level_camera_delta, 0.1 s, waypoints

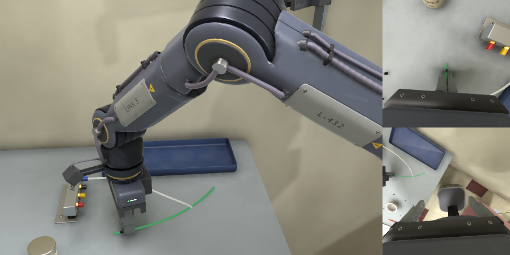R 203 281 806, 0 100 0, 75 0 66, 110. L -110 582 631, 0 100 0, -34 0 94, 3. Camera 594, 1 50 86, 100 -1 0

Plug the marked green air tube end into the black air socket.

R500500500500500500500 L499490505499500500498
